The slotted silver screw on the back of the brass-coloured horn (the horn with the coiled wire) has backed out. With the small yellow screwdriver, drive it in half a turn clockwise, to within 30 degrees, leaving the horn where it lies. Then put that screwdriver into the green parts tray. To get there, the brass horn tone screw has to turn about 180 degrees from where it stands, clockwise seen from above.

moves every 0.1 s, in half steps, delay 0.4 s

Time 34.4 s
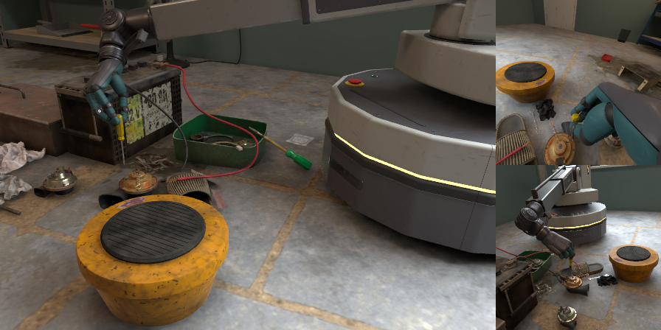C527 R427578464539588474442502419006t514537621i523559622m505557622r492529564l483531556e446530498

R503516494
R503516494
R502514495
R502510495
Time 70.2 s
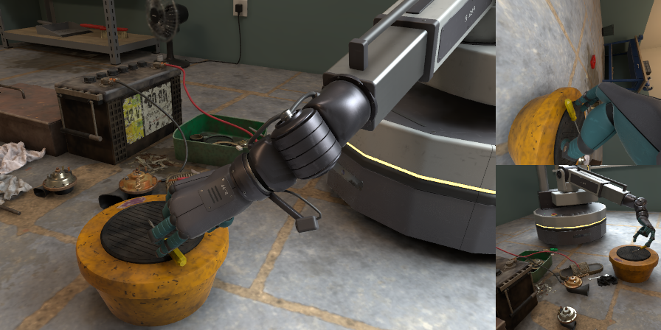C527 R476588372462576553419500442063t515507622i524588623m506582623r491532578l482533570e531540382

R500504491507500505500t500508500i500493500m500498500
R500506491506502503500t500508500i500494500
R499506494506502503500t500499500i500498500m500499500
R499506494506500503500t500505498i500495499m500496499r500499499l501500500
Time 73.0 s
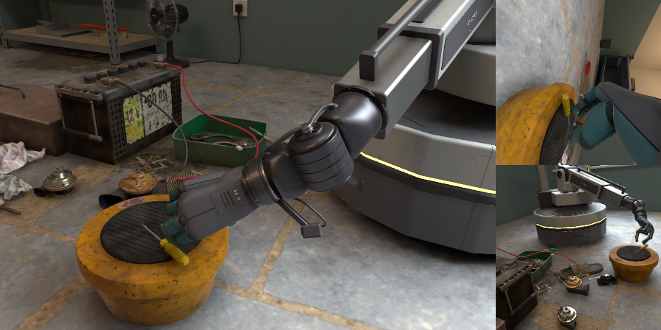C527 R475586374446562558427500432024t515528622i524567623m507567623r492531578l482532570e536543383

R500502500
R500504500
R500506500
hold
R498504501
R498504501
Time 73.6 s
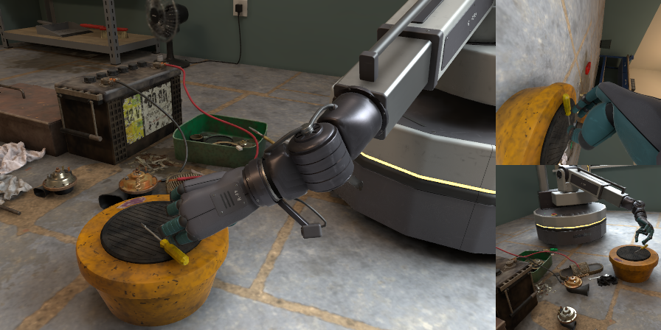C527 R475586374446561558427500432024t515528622i524567623m507567623r492531578l482532570e536543384

R500506500
R500500500
hold
hold
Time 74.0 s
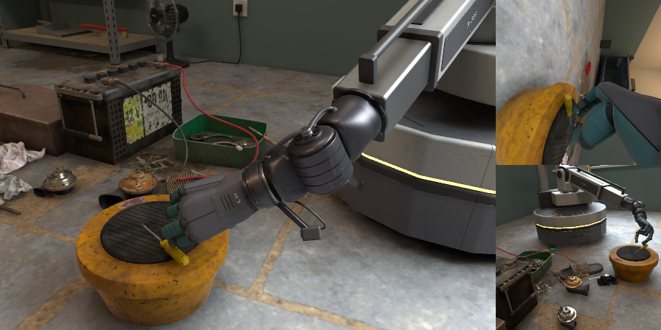C527 R475587374446561558427500432024t515528622i524567623m507567623r492531578l482532570e536544384

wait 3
R501500502
R505502504
R507502505
R508502507
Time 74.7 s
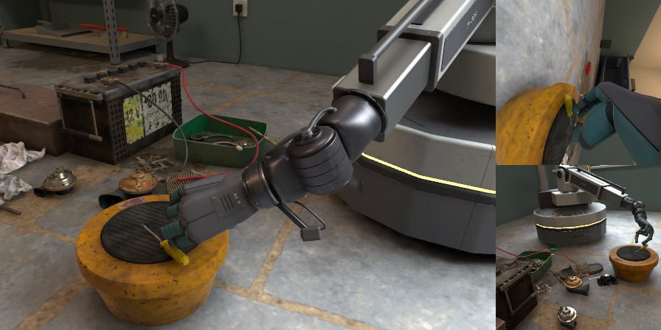C527 R475587374446561558427500432024t515528622i524567623m507567623r492531578l482532570e536544383

R506502508
R505500506
R503500505
R501500502
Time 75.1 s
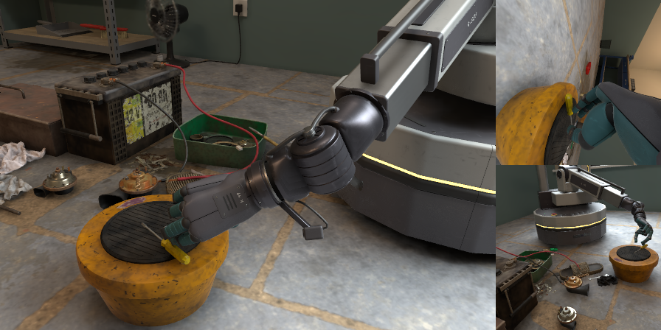C527 R476587374446561558427500432024t515528622i523567623m507567623r492531578l482532570e536544384

hold
hold
R500494500
R501486497
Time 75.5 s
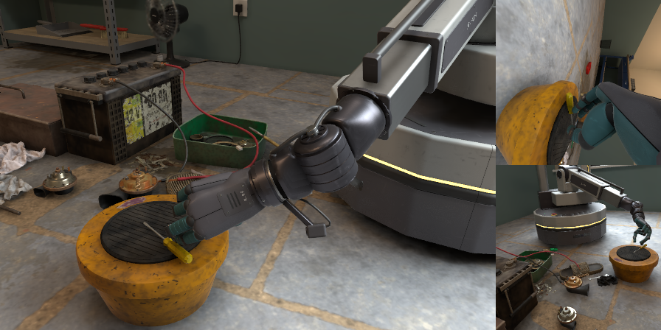C527 R477587376446561558427500432024t515528622i524567623m507567623r492531578l482532570e538544385

R500486487
R499490476
R498494470500498500500
R499498469
R499506471
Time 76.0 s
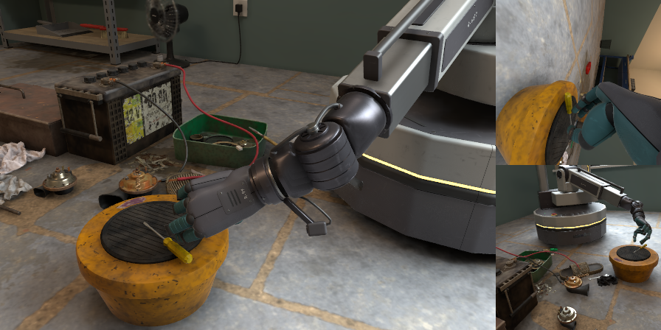C527 R477586376446561558427500432024t515528622i524567623m507567623r492531578l482532570e538543385

R499514476
R499522485
R499528494499498498500
R500526500
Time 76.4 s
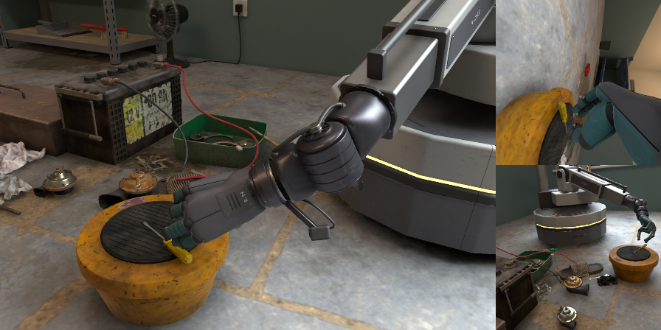C527 R477584370446561557427500431024t515528622i524567623m507567623r492531578l482532570e537542380

R500520500
R500510500500500500500
hold
hold
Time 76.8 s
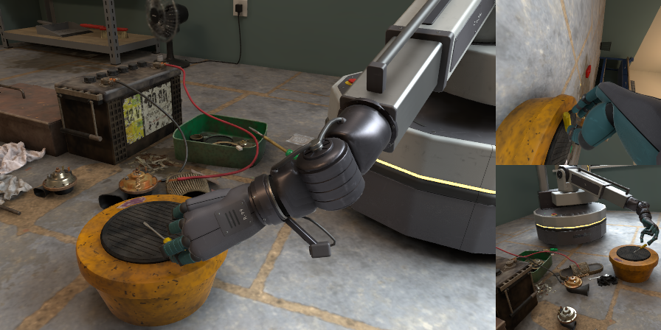C527 R477589366446561557428500431024t515528622i524567623m507567623r492531578l482532570e537546377

R500502500
hold
R500504500
R500504500
R500504500
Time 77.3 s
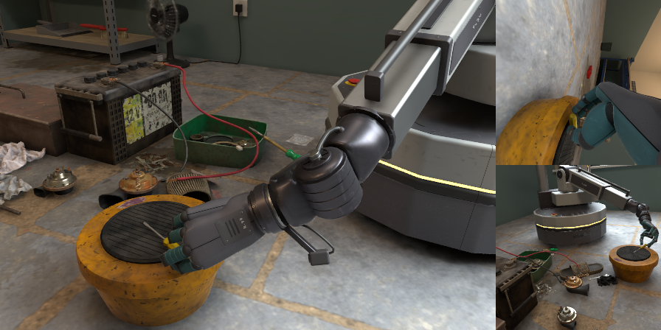C527 R477591366446562557428500431024t515528622i524567623m507567623r492531578l482532570e537548377

R500504500
R500504500
R500500500
hold
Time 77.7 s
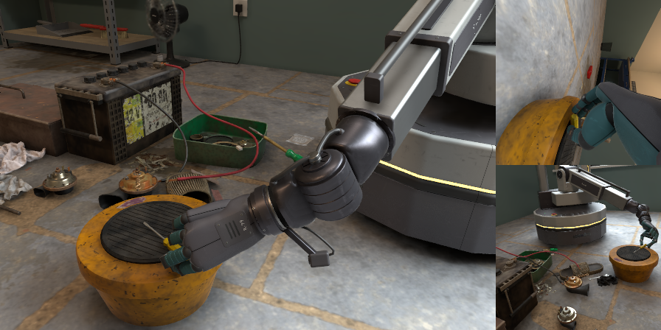C527 R477592366446562557428500431024t515528622i524567623m507567623r492531578l482532570e537549377

hold
hold
hold
hold
R497500504
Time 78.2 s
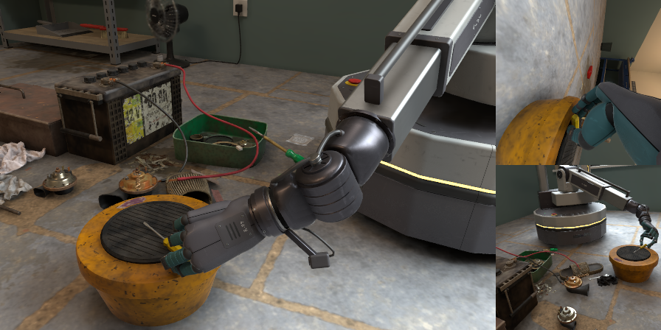C527 R477593366445562557428500431024t515528622i524567623m507567623r492531578l482532570e537549377

R495498507t500501500i500498500m500498500
Rt500505500i500495500m500494500
hold
Ri500495499m500494499
Rt499504500i500495499m500494500
Rm500495500
Rt500504500i500499500m500495500
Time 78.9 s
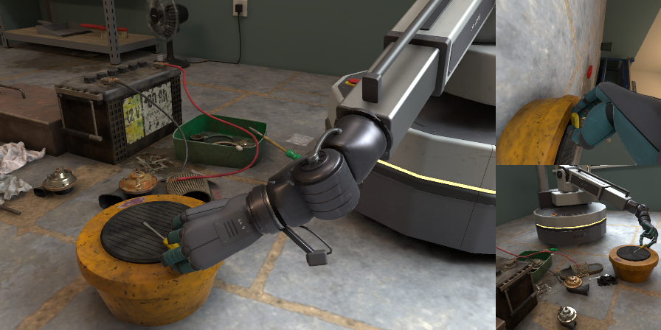C527 R476592367446562557428500431021t516529622i524565623m507565623r492531578l482532570e536549378

Rt500501500i500503501m500499500
Rt501511496i499498500m499494497r500499498l501500499
Rt503521491i498492498m499489494r500499496l502499496
Rt503523489i498490497m499487493
